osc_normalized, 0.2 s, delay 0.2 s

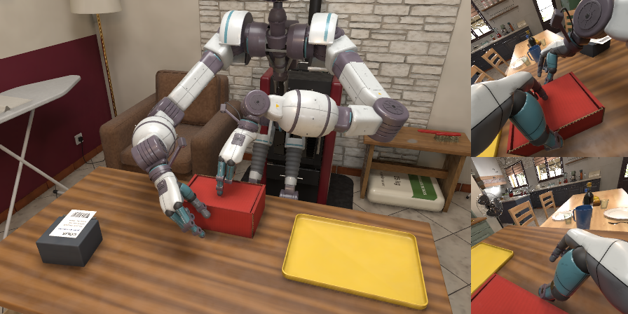R 925 -19 77, -13 67 -73, 98 20 0, 39, tips 21 16 154, 21 98 155, 9 54 93. L 745 -10 106, 1 -17 -99, -100 -2 -1, 61, tips 21 -3 153, 21 -115 154, 9 -55 93. Base. Camera 1627 307 699, -84 -27 -48, -30 95 -1

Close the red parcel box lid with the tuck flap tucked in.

[0.000, 0.000, 0.000, 0.000, 0.000, 0.000, 0.32, 0.000, 0.000, 0.000, 0.000, 0.000, 0.000, 0.000, 0.000, 0.000, 0.000, 0.000, 0.000, 0.000, 0.000, 0.000, -0.01, 0.000, 0.000, 0.000, -0.001, 0.008, 0.004, 0.000, 0.000, 0.000, 0.000, 0.000, 0.000]
